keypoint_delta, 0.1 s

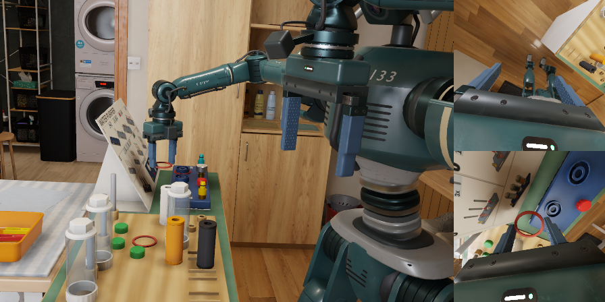R -165 380 1276, 1 100 0, 72 0 70, 58. L 123 140 558, 0 100 0, -43 0 90, 110. Base. Camera 515, 2 25 97, 100 -7 0

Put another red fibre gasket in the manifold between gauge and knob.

R517521546507500507493500493 L500500500 B500500500
